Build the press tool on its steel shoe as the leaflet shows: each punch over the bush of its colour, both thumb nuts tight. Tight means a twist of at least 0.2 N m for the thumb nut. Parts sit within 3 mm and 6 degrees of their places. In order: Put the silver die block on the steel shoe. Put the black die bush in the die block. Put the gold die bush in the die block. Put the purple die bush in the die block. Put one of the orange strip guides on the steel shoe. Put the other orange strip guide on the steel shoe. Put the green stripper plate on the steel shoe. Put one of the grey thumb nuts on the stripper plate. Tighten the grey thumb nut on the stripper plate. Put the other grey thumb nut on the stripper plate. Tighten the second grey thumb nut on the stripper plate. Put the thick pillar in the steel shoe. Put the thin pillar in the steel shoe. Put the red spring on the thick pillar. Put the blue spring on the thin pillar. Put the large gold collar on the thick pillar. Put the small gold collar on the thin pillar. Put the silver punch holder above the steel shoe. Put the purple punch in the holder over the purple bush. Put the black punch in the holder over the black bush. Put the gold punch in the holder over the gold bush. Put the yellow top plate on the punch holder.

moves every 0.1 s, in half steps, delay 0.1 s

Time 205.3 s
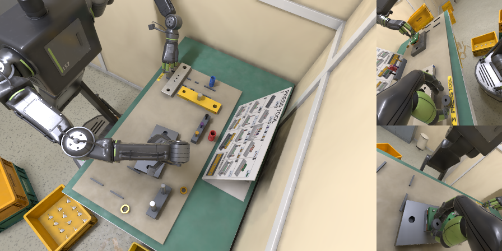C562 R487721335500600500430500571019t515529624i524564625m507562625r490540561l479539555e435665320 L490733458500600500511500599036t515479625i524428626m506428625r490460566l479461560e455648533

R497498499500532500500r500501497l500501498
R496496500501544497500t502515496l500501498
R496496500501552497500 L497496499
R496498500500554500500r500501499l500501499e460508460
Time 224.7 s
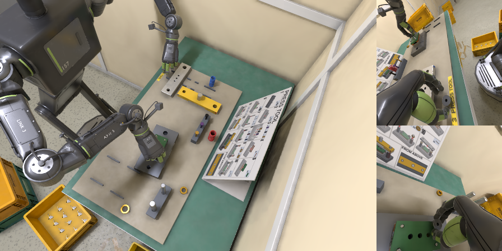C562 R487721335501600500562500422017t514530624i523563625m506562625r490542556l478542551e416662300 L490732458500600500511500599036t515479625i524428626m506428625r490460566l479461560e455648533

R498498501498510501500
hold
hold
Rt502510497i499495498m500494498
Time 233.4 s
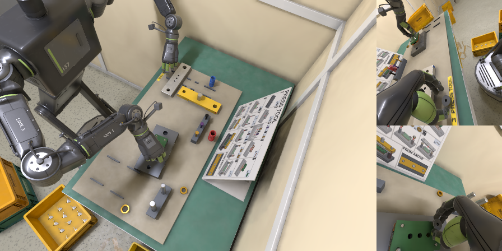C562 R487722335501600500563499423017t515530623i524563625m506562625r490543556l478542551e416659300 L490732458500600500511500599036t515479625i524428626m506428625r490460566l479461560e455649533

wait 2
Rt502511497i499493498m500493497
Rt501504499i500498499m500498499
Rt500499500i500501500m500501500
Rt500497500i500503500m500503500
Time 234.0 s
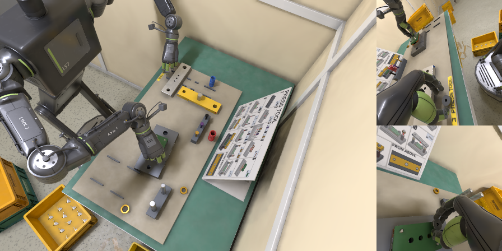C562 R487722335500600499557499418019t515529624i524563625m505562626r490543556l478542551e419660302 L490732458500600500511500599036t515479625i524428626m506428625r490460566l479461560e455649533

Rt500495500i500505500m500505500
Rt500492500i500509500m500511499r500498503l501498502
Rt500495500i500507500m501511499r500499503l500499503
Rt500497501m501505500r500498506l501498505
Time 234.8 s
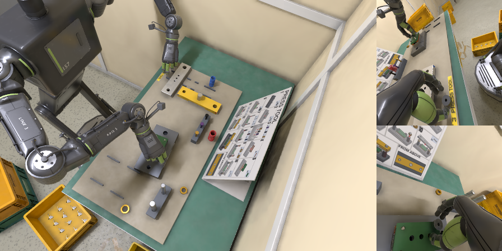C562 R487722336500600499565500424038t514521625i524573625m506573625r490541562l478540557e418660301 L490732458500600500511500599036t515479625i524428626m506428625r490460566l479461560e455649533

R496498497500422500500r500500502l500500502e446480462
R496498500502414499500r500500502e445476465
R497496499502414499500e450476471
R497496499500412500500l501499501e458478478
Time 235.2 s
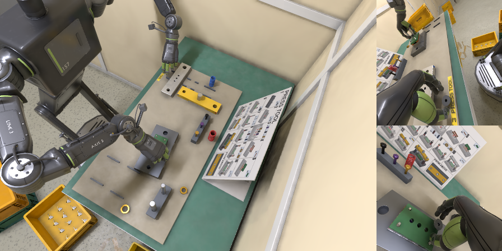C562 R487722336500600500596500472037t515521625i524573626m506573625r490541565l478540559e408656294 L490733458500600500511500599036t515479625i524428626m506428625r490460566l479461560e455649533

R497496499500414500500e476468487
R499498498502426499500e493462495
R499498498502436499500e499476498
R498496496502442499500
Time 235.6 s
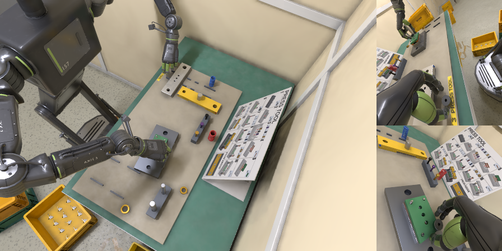C562 R487722336500600499595501531037t515521625i524573626m506573625r490541566l479539560e402649291 L490733458500600500511500599036t515479625i524428626m506428625r490460566l479461560e455648533

R498496496502442499500
R499498498500440500500e514518506
R497500499500436500500e521526512
R498496501500426500500 Le500500500
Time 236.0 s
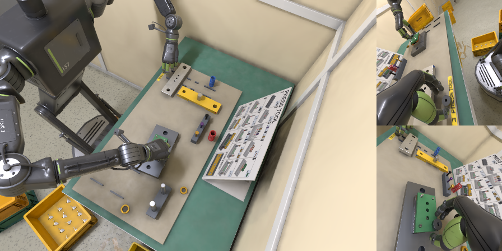C562 R487722335500600499572501569037t515521625i524573626m506573625r490541566l479539560e403650292 L490733458500600500511500599036t515479625i524428626m506428625r490460566l479461560e455649533

R500496500502418499500
R496502502500412500500e561528537
R498494501500412500500e570510548
R498498501500412500500e575508557
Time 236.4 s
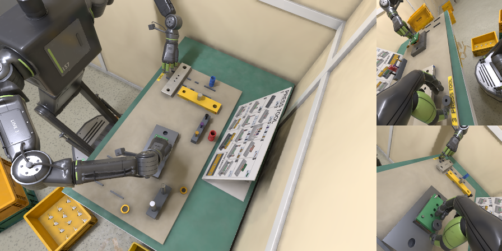C562 R487721335500600500518500598037t515521625i524573626m506573625r490541566l479539560e412658297 L490732458500600500511500599036t515479625i524428626m506428625r490460566l479461560e455649533

R498500501500412500500e577504565
R497500499497412499500
R496498497497416499500
R496496497498434501500
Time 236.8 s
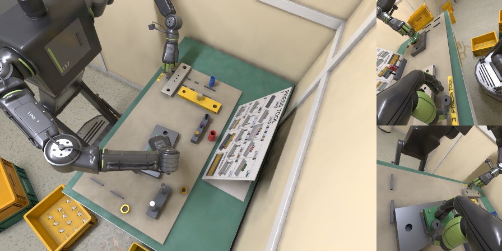C562 R487722336501600501454500589037t515521625i524573626m506573625r490541566l479539560e428659310 L490733458500600500511500599036t515479625i524428626m506428625r490460566l479461560e455648533

R498498496496454502500
R498498496496476500500
R496498497497492499500
hold
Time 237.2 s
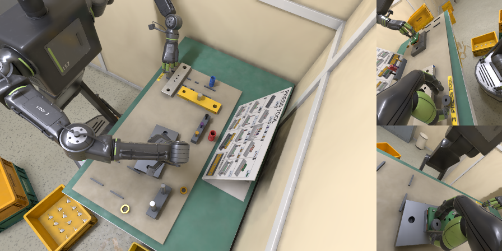C562 R487722335500600500430500572037t515521625i524573626m506573625r490541566l479539560e435659319 L490732458500600500511500599036t515479625i524428626m506428625r490460566l479461560e455648533

hold
Rt500506500i500494500m500495500
hold
R497500499t500506500i500493500m500495500
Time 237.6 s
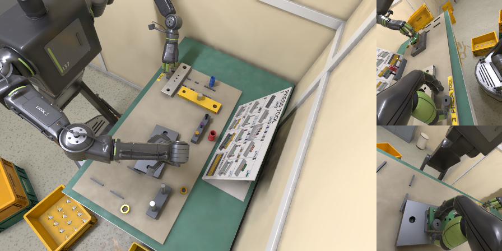C562 R487722335500600500430500572031t515524625i524570626m506570625r490541566l479539560e435659319 L490732458500600500511500599036t515479625i524428626m506428625r490460566l479461560e455648533

Rt500505500i500493500m500495500
Rt500505500i500493500m500495500
Rt500501500i500498500m500495500
Rm500495500
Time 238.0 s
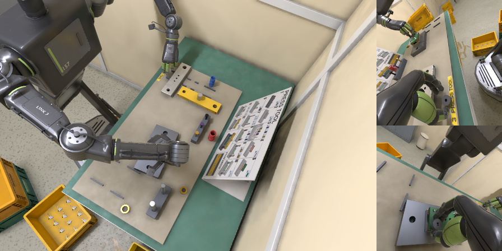C562 R487722335500600500430500572021t515528625i524564626m506564626r490541566l479539560e435659319 L490732458500600500511500599036t515479625i524428626m506428625r490460566l479461560e455648533

Rt501507498i499494498m500498499
Rt501514496i499491497m500496497r500500498l500501498
Rt502515496i498490497r500500497l501500497
R497498499500502500500m500495498l501500497
R496496500500514500500r500500497l500500497
R496496500500530500500t502514496r500500497
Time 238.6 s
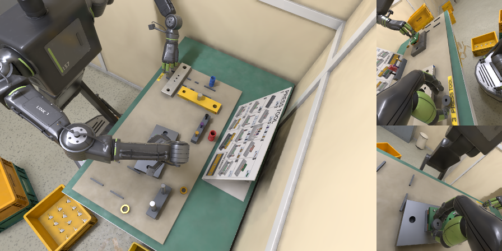C562 R487722335500600499432500573019t514529624i524563626m507563625r490541563l480539557e435659319 L490732458500600500511500599036t515479625i524428626m506428625r490460566l479461560e455648533

R497498499502544499500t502515496m499494498r500500497l500500498e474496466
R497498499502556499500r500500497l500501498
R497498499499562498500l500501498
R498498501500562500500t504517495i498490497m500493497r500501497l500501498
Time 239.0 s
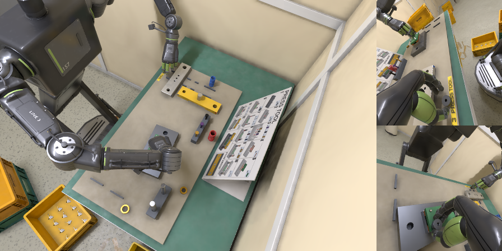C562 R487722335500600499462501593018t513529624i524562626m506563625r490541559l479540554e429659311 L490732458500600500511500599036t515479625i524428626m506428625r490460566l479461560e455649533

R498498501502562499500l500501498
R498498501501562497500t504518495e447494457
R497498499501562497500r499501499l500501499e449490460
R497498499502562499500e452490466
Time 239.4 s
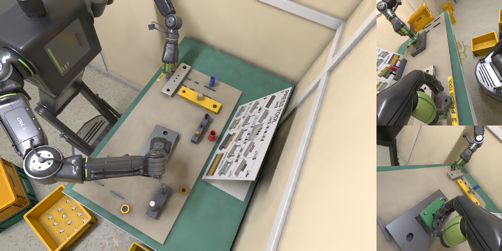C562 R487722335500600499509501600018t514529624i524562626m506562625r490541557l478541551e418659301 L490732458500600500511500599036t515479625i524428626m506428625r490460566l479461560e455648533

R497498499502562499500r499501499
R496496502500562500500
R496496502500562500500
R497498499501562497500e471470483
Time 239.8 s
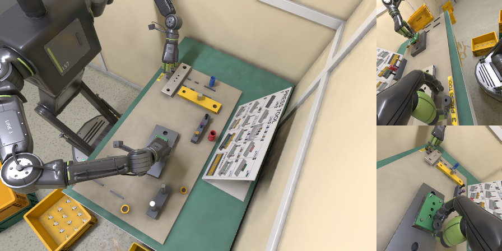C562 R487722335500600499553501585018t513530624i524562626m506563625r490542556l478542551e408656294 L490732458500600500511500599036t515479625i524428626m506428625r490460566l479461560e455648533

R497496499501562497500t505519494i499490497r500501500
R497496499500560500500
R496498502500558500500e493482495
R496498502500556500500e488512495 Le498504501
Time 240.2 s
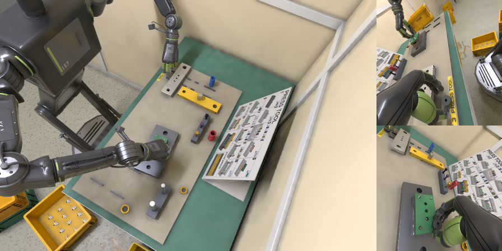C562 R487722335500600499585500553017t514530624i525562626m506563625r490543556l478542551e403648291 L490732458500600500511500599036t515479625i524428626m506428625r490460566l479461560e455648533

R496496502502560499500e489524496
R497498499502562499500
R498496501500564500500
R498496501500564500500
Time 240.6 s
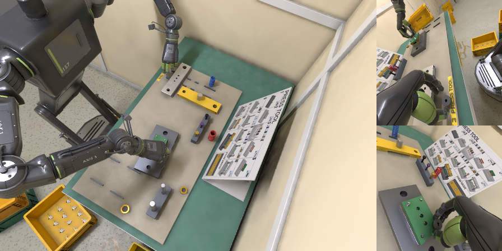C562 R487722335500600500599500511017t513531624i525562626m506563625r490543556l478542551e401651291 L490732458500600500511500599036t515479625i524428626m506428625r490460566l479461560e455649533

R498496501500564500500
R498496501500564500500
R500496500500564500500t506517495i497489497m500492497e543510523
R498498501498562501500e547508528
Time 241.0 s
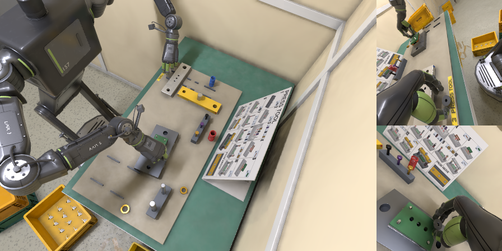C562 R487722335501600500593499464017t513531624i525562626m506563625r490543556l478542551e406656293 L490732458500600500511500599036t515479625i524428626m506428625r490460566l479461560e455649533

R498498501498562501500e549510532
R500498500501564502500
R500498500501554502500
R498498501498540501500t506519494i498490496
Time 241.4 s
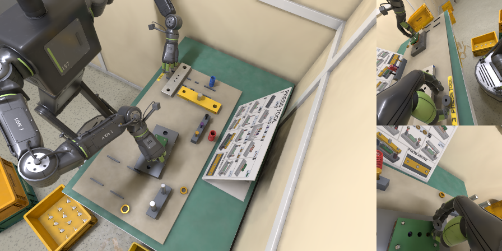C562 R487722335501600500567499426017t514530624i524561626m506563625r490543556l478542551e415658299 L490732458500600500511500599036t515479625i524428626m506428625r490460566l479461560e455648533

R498498501498524501500
hold
R498496501
R498496501501500502500
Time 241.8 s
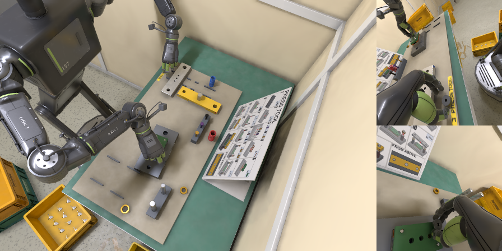C562 R487722335501600499556499417017t514530624i525561626m506563625r490543556l478542551e419660302 L490732458500600500511500599036t515479625i524428626m506428625r490460566l479461560e455648533

hold
Rt506516495i498491497m499494497
Rt502507498i499496499m500497499
Rt500499500i500501500m500501500
Rt500497500i500503500m501503500
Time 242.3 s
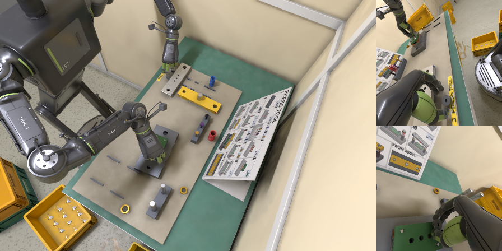C562 R487722335501600499556499417017t514530624i525561626m506563625r490543556l478542551e419660302 L490732458500600500511500599036t515479625i524428626m506428625r490460566l479461560e455648533

Rt500496500i500505500m500505500
Rt501491500i500511500m500510500r500498503l500499503
Rt501493500i499509500m500509500r500497504
Rt501496500m500504500r500498507l501498506
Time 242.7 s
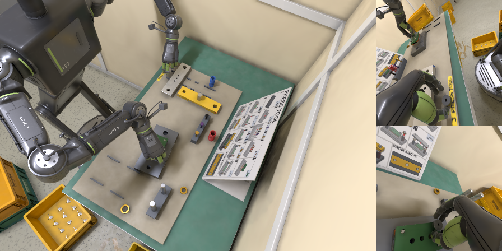C562 R488721336501600499556499417030t514524624i525568626m506569625r490542557l478541552e419660302 L490732458500600500511500599036t515479625i524428626m506428625r490460566l479461560e455648533

hold
Rt501500500i500500499r500500504l500500503
Rm500499500l500500502
R497500499500486500500r500500502
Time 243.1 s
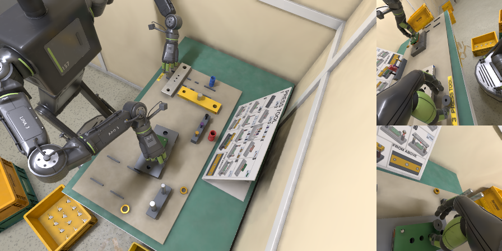C562 R487722336500600499556499417038t515520624i524573626m506574625r490540564l479539557e419660302 L490732458500600500511500599036t515479625i524428626m506428625r490460566l479461560e455648533

R497500499500466500500
R497498499500444500500l500500501e463482469
R496498497500424500500e448478463
R495498498500414500500e441480462
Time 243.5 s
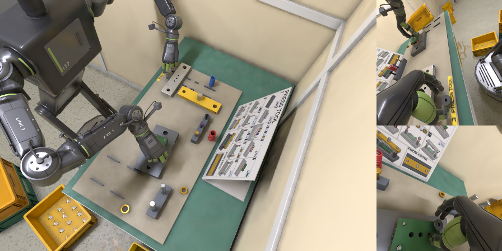C562 R487722336500600499575500434038t515520624i524573625m506573625r490540566l478539559e415658299 L490733458500600500511500599036t515479625i524428626m506428625r490460566l479461560e455648533

R497496499502412499500e447480468
R497498499502412499500e457478477
R497496499502414499500e472466485
R497496499502424499500e490462494
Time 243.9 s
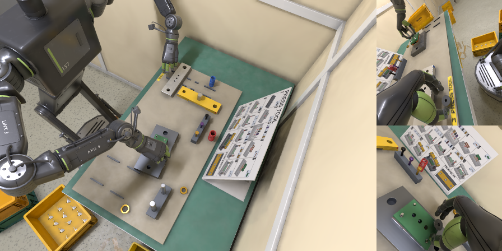C562 R487722336500600499600500493038t515520624i524573625m506573625r490540566l478539559e404653292 L490732458500600500511500599036t515479625i524428626m506428625r490460566l479461560e455649533

R499496498502436499500e499474498
R500496496500442500500
R498498496500444500500
R497496499502442499500e504540503
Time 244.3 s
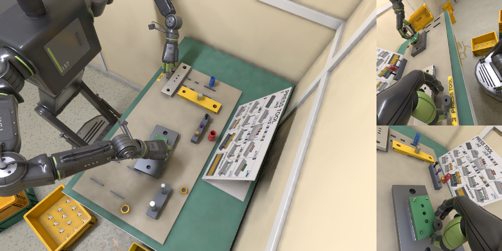C562 R487722336499600499590501543038t515520624i524573625m506573625r490540566l478539559e402648291 L490732458500600500511500599036t515479625i524428626m506428625r490460566l479461560e455648533

R496498502500440500500e508552507
R496498500500432500500e522542514
R499496498502422499500e541530524
R497500499500414500500e554526533
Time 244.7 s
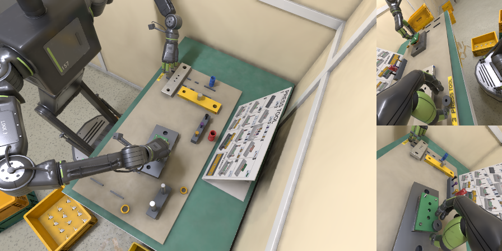C562 R487721335500600499561501579038t515520624i524573625m506573625r490540566l478539559e405656293 L490732458500600500511500599036t515479625i524428626m506428625r490460566l479461560e455648533

R500496500499412498500e566514543
R498502501500412500500e572512551
R498496501500412500500e577504560
R496498500498412501500e576500568
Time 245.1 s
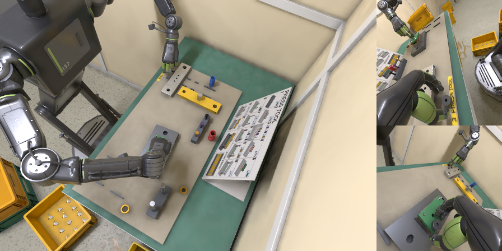C562 R487722335500600500500500600038t515520624i524573625m506573625r490540566l478539559e418660301 L490732458500600500511500599036t515479625i524428626m506428625r490460566l479461560e455649533

R497498499497412499500e572494574
R498500496498426501500
R498498496498444501500
R496498497497466499500
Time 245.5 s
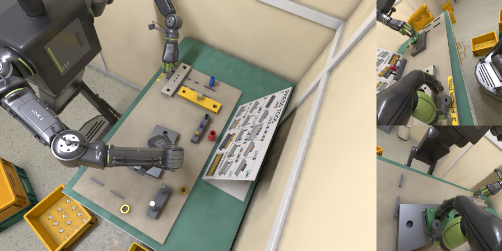C562 R487722335500600501442499581038t515520624i524573625m506573625r490540566l478539559e432660315 L490732458500600500511500599036t515479625i524428626m506428625r490460566l479461560e455648533

hold
hold
R497498499498500501500
R497498499
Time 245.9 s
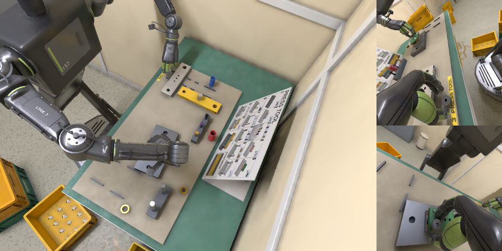C562 R487722335500600500430500572038t515520624i524573625m506573625r490540566l478539559e435659319 L490732458500600500511500599036t515479625i524428626m506428625r490460566l479461560e455648533

Rt500503500i500499500m500498500
Rt500505500i500496500m500496500
R496500500t500505500m500496500
Rt500504500i500496500m500496500
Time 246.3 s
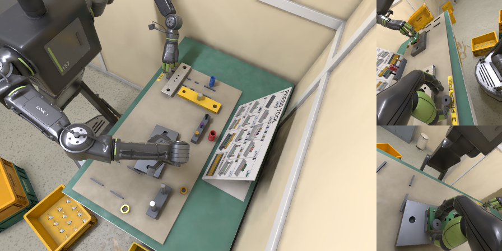C562 R487722335500600500430500572033t515523624i524572625m506571625r490540566l478539559e435659319 L490732458500600500511500599036t515479625i524428626m506428625r490460566l479461560e455648533

Rt500504500i500497500m500496500
R497498499t500504500i500496500m500496500
Rt500501500m500496500
Rt500499500i500496501m500496501
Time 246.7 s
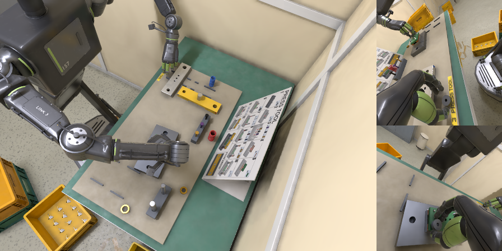C562 R487722335500600499430500572024t515527625i524567625m506566625r490540566l478539559e435660319 L490732458500600500511500599036t515479625i524428626m506428625r490460566l479461560e455648533

Ri500496500m500495500
Ri500495500m500501500
Rt500502500i500498500m500499500
Rt500508498i499496499m500495498r500500499l501500499
Rt501512497i499495498m500493497r500500497l501500497
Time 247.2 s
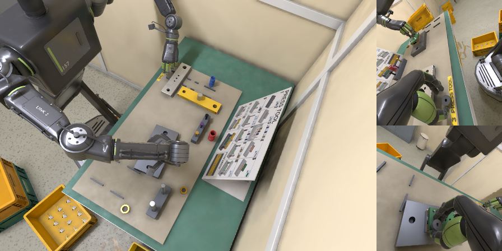C562 R487722335500600500430500572021t515527625i524563626m506563626r490540566l478539559e435660319 L490732458500600500511500599036t515479625i524428626m506428625r490460566l479461560e455648533

R497498499500510500500i499494498
R497498499500522500500t500512497i499494498m500493498r500500497l501500497
R496498497499538498500r500500497
R496498497501554497500t501511497l500500498e464500453
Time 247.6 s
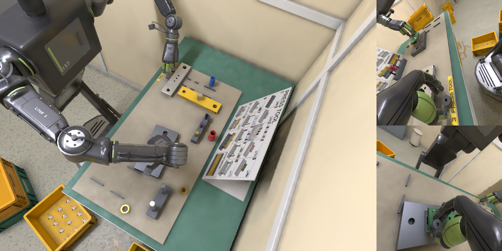C562 R487722335500600499439500579019t515529624i524562625m507562626r490540562l479539556e434660317 L490732458500600500511500599036t515479625i524428626m506428625r490460566l479461560e455648533

R496498497502560499500m499493497r500500497l500500498
R497498499500562500500t503513496i499493498m499492496l500500498
R497498499500564500500t504515496m499491496r500501497l500501498
R497496499501562497500t504516495i498492497l500501498e451498455
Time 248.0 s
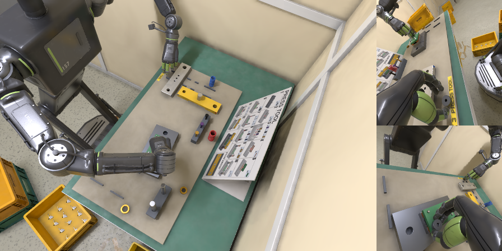C562 R487722335500600499480501598018t514529624i524561625m506562625r490540559l479540553e425660307 L490732458500600500511500599036t515479625i524428626m506428625r490460566l479461560e455648533

R497496499501562497500r500501498e448494459
R497496499502564499500r500501499l500501499e450492462
R497498499502562499500r500501499
R496496500499562498500t502515496i499492498r500501499l500501499
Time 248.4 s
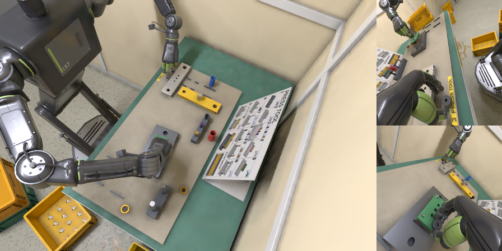C562 R487722335500600500527500596017t515529624i524562625m506561625r490541557l478541551e413659298 L490733458500600500511500599036t515479625i524428626m506428625r490460566l479461560e455649533

R496496500499562498500t502511498i499494499m500494498r500501499
R496498500502562499500t502513497i499493498m500493497r500501499
R497498499502562499500t503515496m500492497e475468486
R497498499500562500500t503516495i498492497
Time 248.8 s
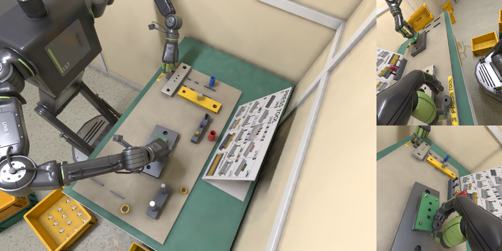C562 R487722335500600500568500573017t514529624i524561625m505562625r490542556l478542551e404656292 L490732458500600500511500599036t515479625i524428626m506428625r490460566l479461560e455649533

R496498500500562500500t504516495
R496498500500560500500m500491496e489498496
R496498500500560500500
R496498500500562500500
